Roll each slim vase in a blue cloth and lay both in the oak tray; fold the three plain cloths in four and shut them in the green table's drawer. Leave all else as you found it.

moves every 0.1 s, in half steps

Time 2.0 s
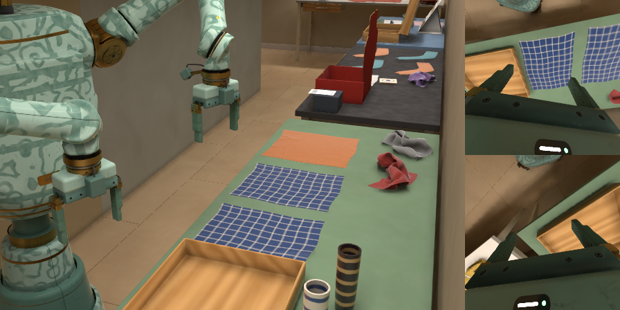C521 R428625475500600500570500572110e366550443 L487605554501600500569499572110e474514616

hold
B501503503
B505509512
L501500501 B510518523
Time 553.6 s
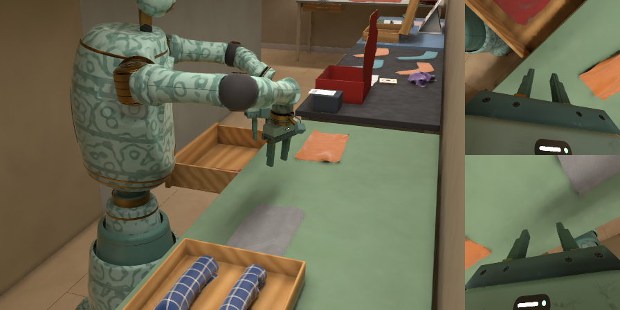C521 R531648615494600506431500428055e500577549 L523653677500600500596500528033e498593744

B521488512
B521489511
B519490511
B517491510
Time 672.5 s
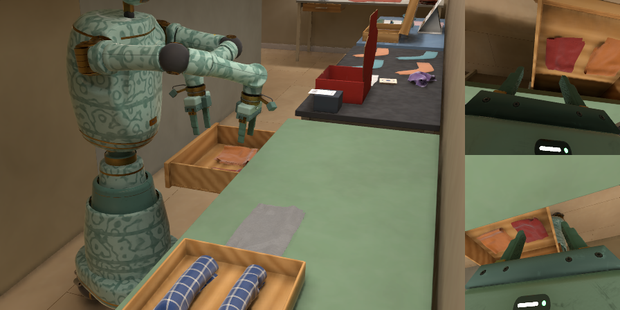C521 R507651671488599506459500409072e454575637 L471651687513599494541500591073e495590758

B502436504
B502435504
B503436504
B503439504
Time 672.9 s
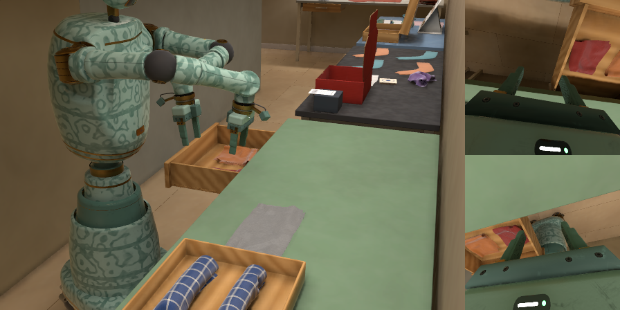C521 R500651645488599506460500409072e447575611 L463651661513599495540500592073e487590732

B502442504
B502445504
B502448503
B501452503
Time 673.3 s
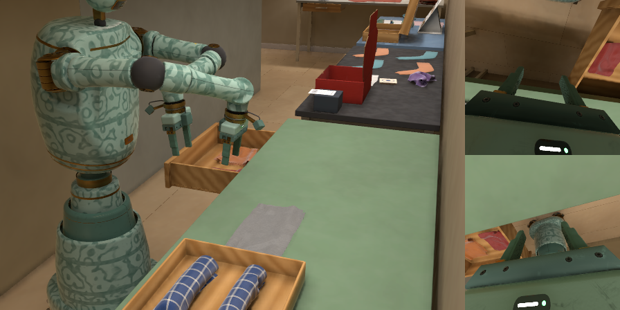C521 R494651624487599505461500408072e442575589 L457651640513599495539500592073e480590710

B501458502
B501464502
B501471502
B501477502
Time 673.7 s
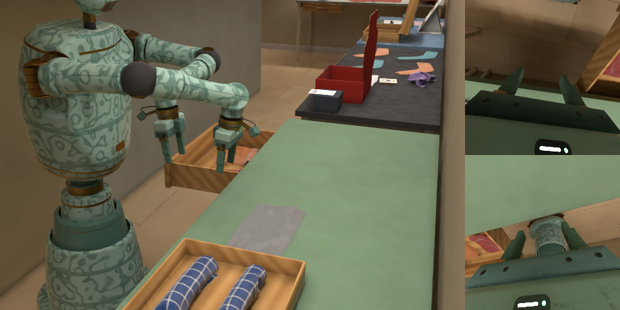C521 R491651611487599505461500408072e438575574 L454651626513599495538500592073e476590696

B501485501
B500492500
B501497500
B502498500
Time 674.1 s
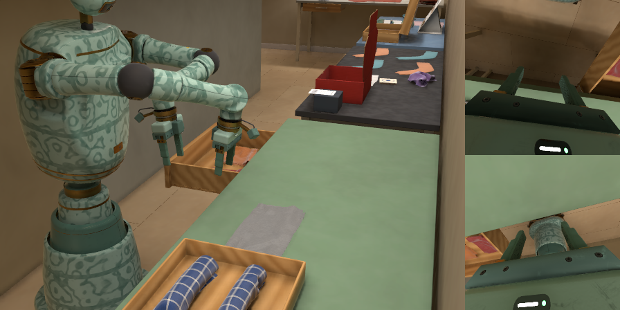C521 R490651608487599505461500408072e437575570 L453651624513599495538500592073e475590692

B504496501
B506494501
B508492501
B510491501
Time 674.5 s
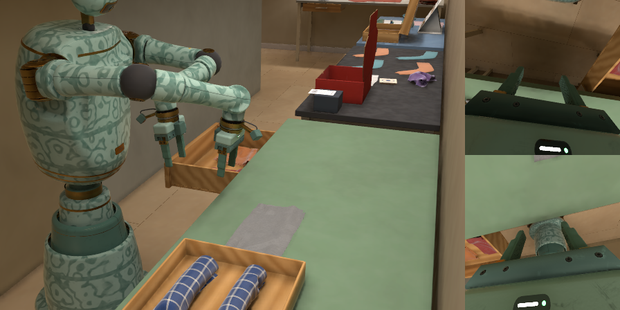C521 R492651606487599505461500408072e439575567 L455651621513599495538500593073e476590689

B513489502
B515487502
B516485502
B517483502
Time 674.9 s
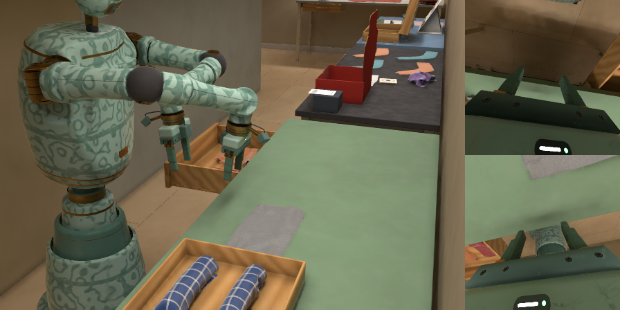C521 R497651598487599505462500407072e444575561 L460651613513599495537500593073e480590683

B519482502
B521481502
B522480502
B522479503
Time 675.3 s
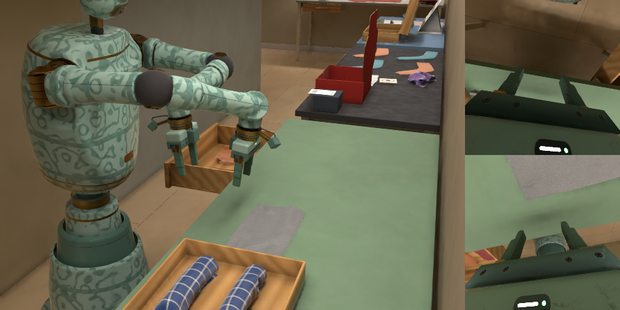C521 R504651589487599505463500407072e451575551 L467651603513599495537500593073e486590673

B523478503
B524478503
B524478503
B524477503
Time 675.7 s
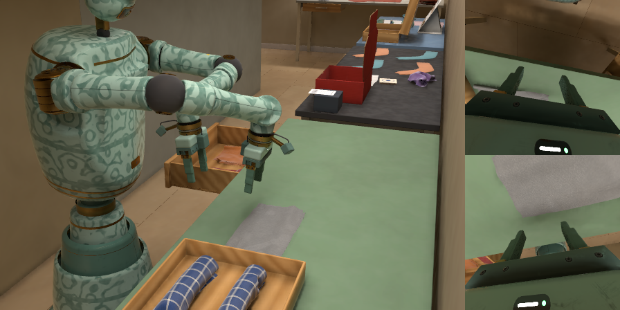C521 R512651578487599505464500407072e459575540 L474651592513599495536500593073e493590662

B524477503
B525477503
B524478503
B524478503
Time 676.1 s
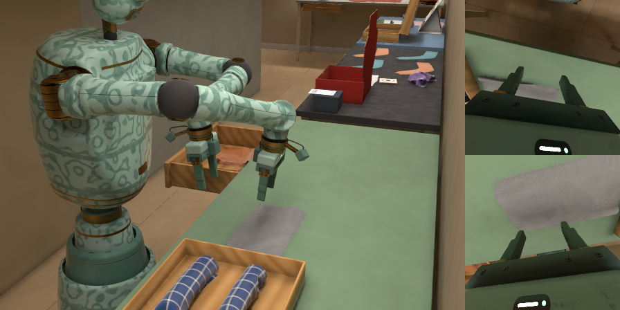C521 R520651567487599505464500407072e467575528 L482651581513599495535500594073e500590651

B523479502
B522480502
B520481502
B519482503
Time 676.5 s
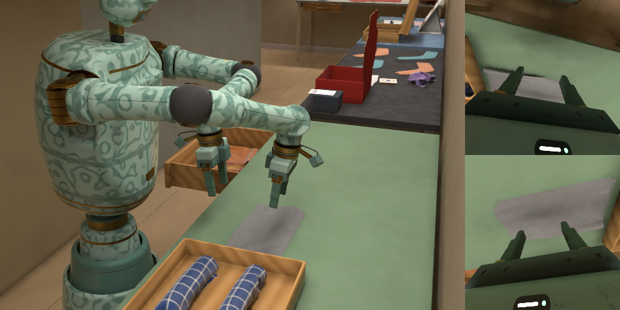C521 R527651557487599505465500406072e475575518 L489651571513599495534500594073e507590641

B518484502
B516485502
B515486502
B513488502
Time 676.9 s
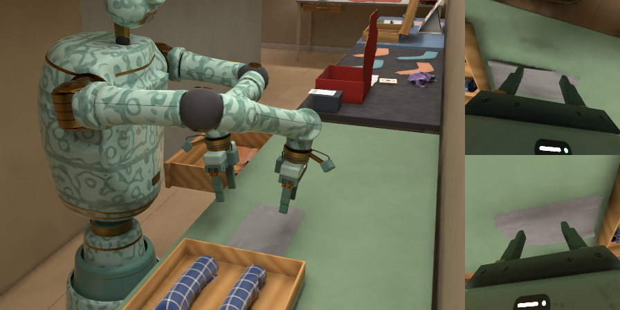C521 R532651550487599505466500406072e480575510 L494651564513599495534500594073e512590634

B511490501
B508492501
B507494501
B505496500
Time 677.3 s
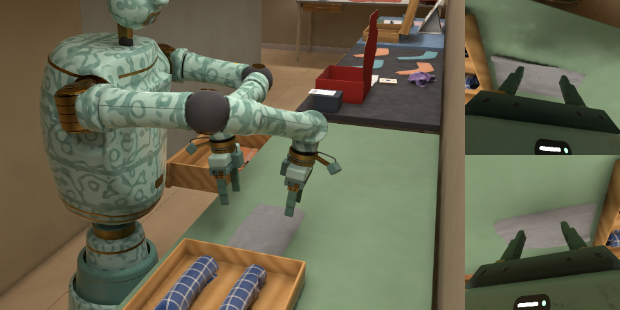C521 R535651547487599505466500406072e484575506 L497651560513599495534500594073e515590629

B503497500
hold
hold
hold
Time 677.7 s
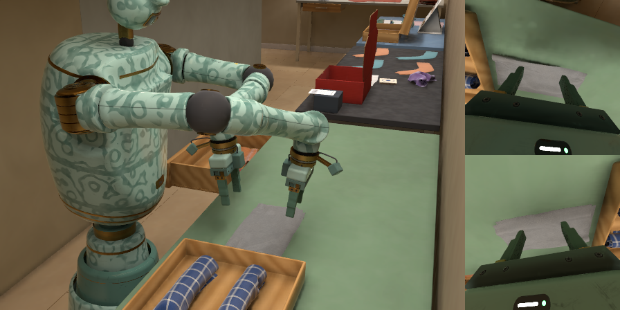C521 R535651546487599505466500406072e484575505 L497651559513599495534500594073e516590628

hold
hold
R494510500 L504510496
R490522501501500501500 L510522493
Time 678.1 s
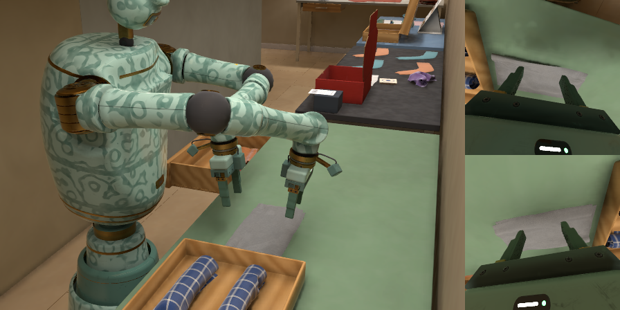C521 R534652546487599505466500406072e484576505 L498652559513599495534500594073e515590628

R489532503 L516534490499500499500
R487534501501500501500 L520538489
R484538501500500503500 L521540487499500496500
R484540501 L521542487
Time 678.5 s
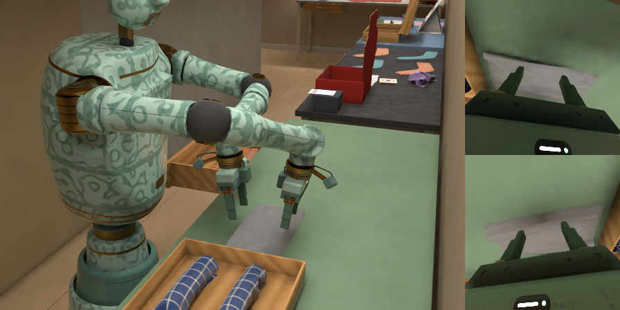C521 R532660546485599505466500406072e484580504 L502661556515599495534500594073e514596628

R486540503501500501500 L521540487
R487538501501500501500 L518538487499502499500
R487530501501500501500 L514530489497502497500
R490522501501500501500 L510522493
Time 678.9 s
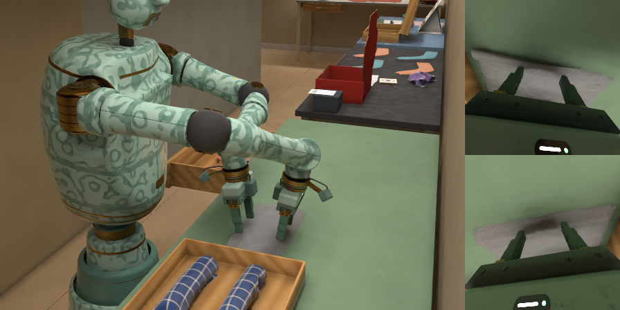C521 R530667547484599506466500406072e484585504 L506668554516599494534500594073e512602627

L506512497
R499502501
hold
hold
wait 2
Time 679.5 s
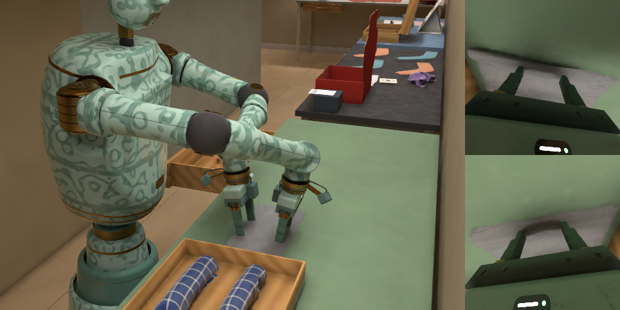C521 R529669547484598507466501406072e484586504 L507670554516598494534500594073e512604626

R499506499 L500506500
R499514499 L500514500
R499516501 L499516499
R499514501 L497514500
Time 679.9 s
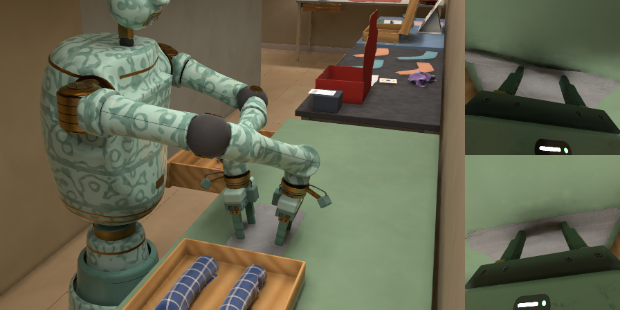C521 R529671547484598507466501406072e484588505 L507672554516598494534500594073e511605626

L499508501500500500497
hold
hold
hold
hold
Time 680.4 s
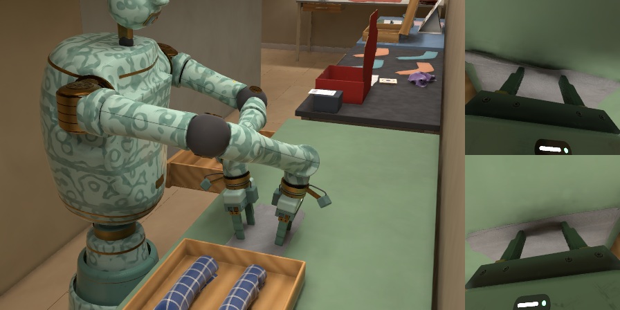C521 R529671547484599506466500406072e484588505 L507673554516598494534500594070e511606626

R499506501500500500490 L500504500500500500494
R499506501500500500490 L500506500500500500490
R497506500500500500490 L500506500500500500492
R499506499
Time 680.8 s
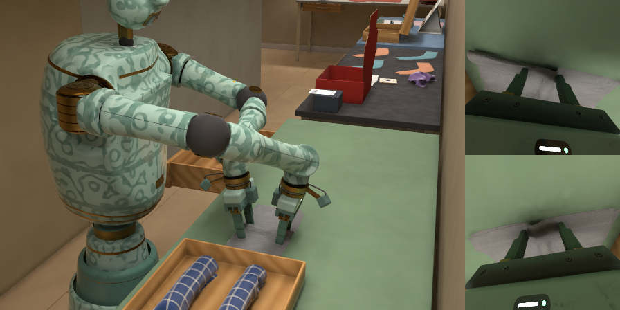C521 R529671547484599506466500406055e484588505 L507673554516598494534500594057e511606626

hold
R499506499501500501494 L500506500500500500493
hold
hold
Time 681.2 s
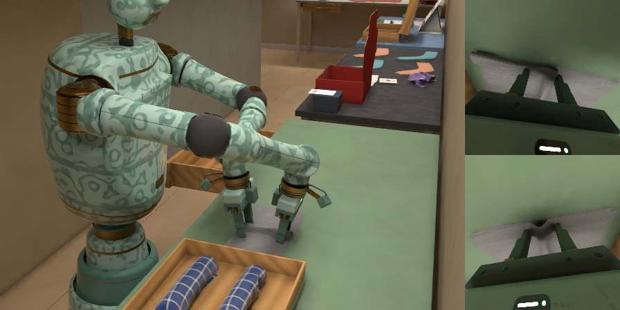C521 R529671547484598506466501406049e484588505 L507673554517598494534500594050e511606626

R499506501500500500492 L501506501500498500492
hold
hold
hold
R499506499501500501493 L500506500500500500493
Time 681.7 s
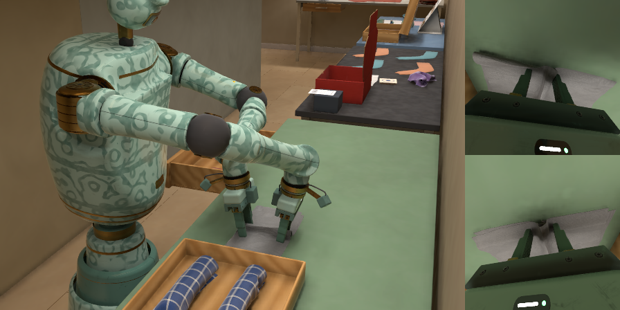C521 R529671547484599506466500406042e484588505 L507673554517598494534500594042e511606626

hold
hold
hold
R499506501500500500493 L499506501500500500492
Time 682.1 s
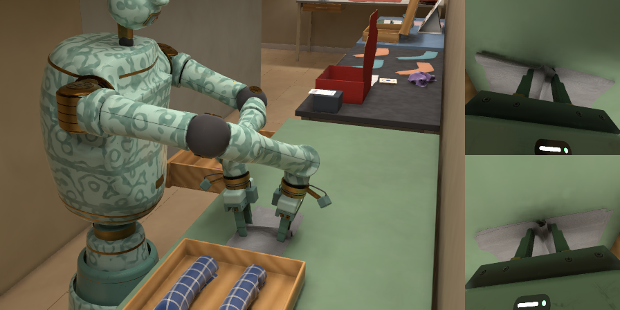C521 R529671547484598506465501406028e484588505 L507673554517598494534500594028e511606626

hold
hold
hold
R499506499500498500492 L501506501501500501492
hold
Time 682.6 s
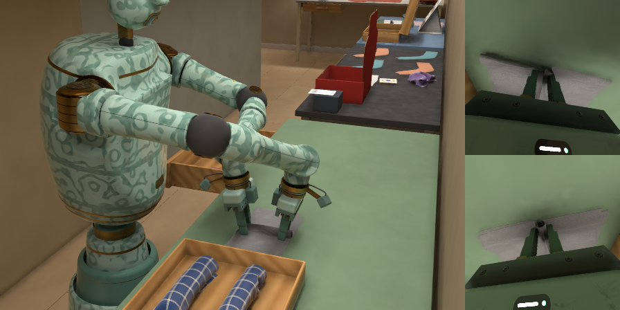C521 R529671547484599506466500406021e484588505 L507673554517598494534500594021e511606626

hold
hold
R499506499501500501492 L501506501500500500493
hold
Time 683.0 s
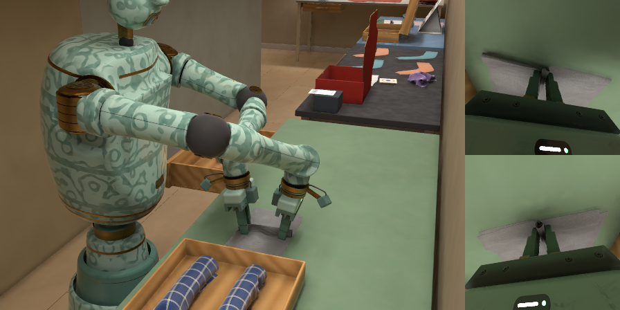C521 R529671547484598507466501406014e484588505 L507673554516598494534500594014e511606626

hold
hold
R497506500500500500494 L499506501500500500494
hold
R499506499
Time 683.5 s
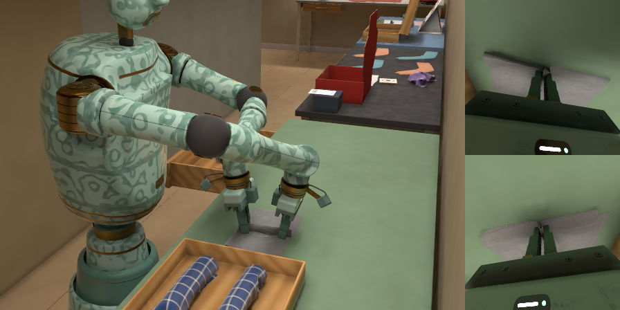C521 R529671547484598507466501406007e484588504 L507673554517598494534500594008e511606626

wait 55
R499500499 L499500501
R499492499 L499492501
R501484499499500501495 L499484501500500500495
R500478500 L499478501
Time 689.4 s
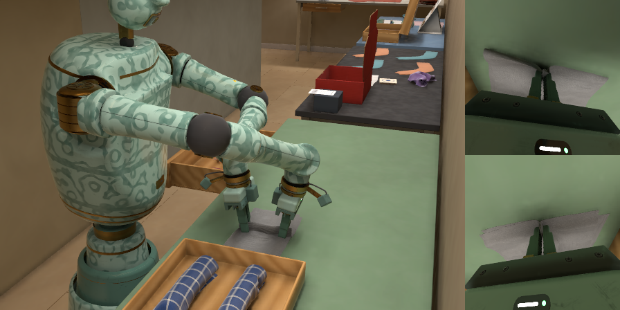C521 R529670547483598506466500406003e484587504 L507671554517598494534500594003e512605626

R500476500 L499476501500498500500
R500476500 L499476501
R500478500500498500500 L499476501
R500480500 L497478500
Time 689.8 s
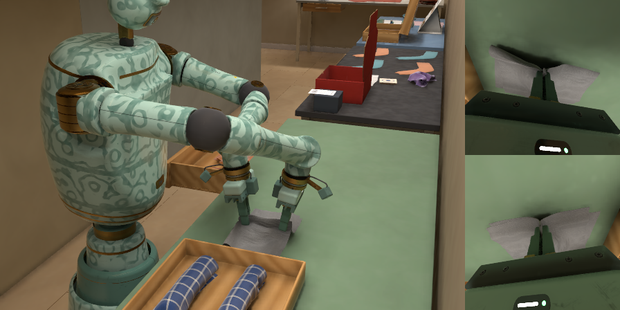C521 R529665547483598506467500406003e484584504 L507666554517598494533500594003e513601627

R500482500 L497482500501498501500
R500486500 L497486500
R501492499 L499492501
hold
